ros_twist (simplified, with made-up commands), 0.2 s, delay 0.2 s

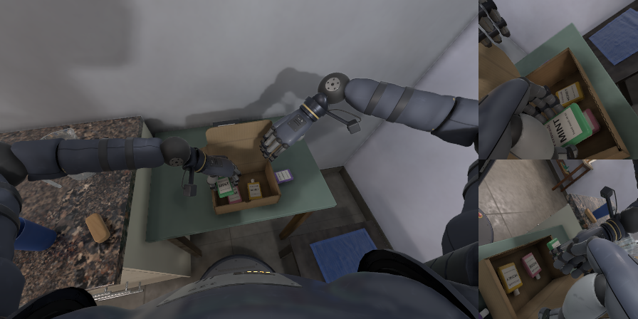R 444 -164 210, 11 21 -97, -56 82 11, 57, tips 15 11 125, 21 83 126, 4 83 125, -13 83 122, -28 86 109. L 395 11 115, -5 -1 -100, -16 99 -1, 45, tips 16 -14 124, 21 -74 125, 4 -74 125, -13 -73 122, -28 -90 109. Base. Head -6 56. Camera 121 -8 669, 56 -6 -83, -11 -99 0

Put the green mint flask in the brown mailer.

right_twist: {linear: {x: 0.078, y: -0.067, z: -0.004}, angular: {x: 0.06, y: -0.35, z: 0.55}}
right_gripper: {position: 0.058}
right_thumb: {thumb_x: 0.000, thumb_y: 0.000, thumb_z: 0.000}
right_index: {index_x: 0.000, index_y: 0.000, index_z: 0.000}
right_middle: {middle_x: 0.000, middle_y: 0.000, middle_z: 0.000}
right_ring: {ring_x: 0.000, ring_y: 0.000, ring_z: 0.000}
right_little: {little_x: 0.000, little_y: 0.000, little_z: 0.000}
left_twist: {linear: {x: 0.009, y: -0.022, z: -0.012}, angular: {x: 0.02, y: 0.00, z: -0.02}}
left_gripper: {position: 0.030}
left_thumb: {thumb_x: 0.000, thumb_y: 0.000, thumb_z: 0.000}
left_index: {index_x: 0.000, index_y: 0.000, index_z: 0.000}
left_middle: {middle_x: 0.000, middle_y: 0.000, middle_z: 0.000}
left_ring: {ring_x: 0.000, ring_y: 0.000, ring_z: 0.000}
left_little: {little_x: 0.000, little_y: 0.000, little_z: 0.000}
cmd_vel: {linear: {x: 0.000, y: 0.000}, angular: {z: 0.00}}
head: {pan: 0.00, tilt: 0.00}
